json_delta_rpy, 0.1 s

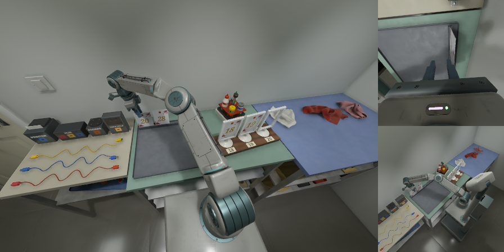R 620 329 190, 1 -18 -98, 100 2 0, 28. Base. Camera 1 137 714, 66 -12 -74, -17 -98 0

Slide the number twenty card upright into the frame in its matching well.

{"arm": {"position": {"x": 3.6, "y": 0.0, "z": -0.1}}}
